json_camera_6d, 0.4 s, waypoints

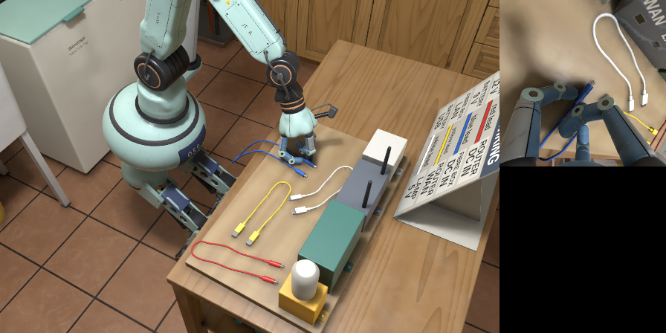R 147 -14 1239, 27 85 46, -47 53 -70, 20, tips 0 -17 137, -18 -10 95, -15 8 134. Base. Camera 1825, -3 -65 -76
{"arm": {"position": [0.147, -0.014, 1.239], "rotation": [0.840, 0.028, -0.543, -0.472, 0.531, -0.704], "gripper": 0.020, "thumb": [0.000, -0.017, 0.137], "index": [-0.018, -0.010, 0.095], "middle": [-0.015, 0.008, 0.134]}, "base": [0.000, 0.000, 0.000]}

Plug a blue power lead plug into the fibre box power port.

{"arm": {"position": [0.147, -0.012, 1.240], "rotation": [0.840, 0.029, -0.542, -0.472, 0.530, -0.704], "gripper": 0.008, "thumb": [0.000, -0.005, 0.137], "index": [-0.018, -0.010, 0.095], "middle": [-0.007, 0.004, 0.134]}, "base": [0.000, 0.000, 0.000]}
